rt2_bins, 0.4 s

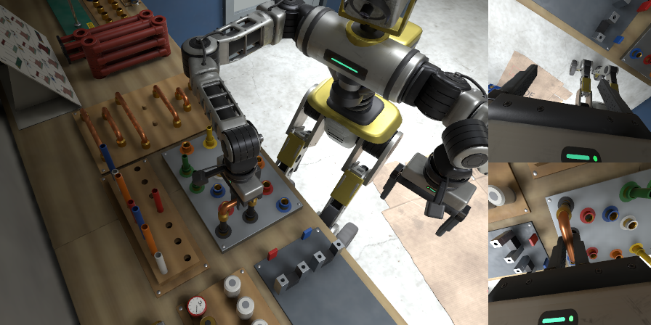R 488 1 934, 0 0 -100, -28 -96 0, 14. L 320 310 1043, 0 0 -100, 0 -100 0, 110. Base. Camera 827 283 1682, -46 -37 -81, -66 75 4

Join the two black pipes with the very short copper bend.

0 128 128 115 128 128 128 255 128 128 128 128 128 128 0 128 128 128
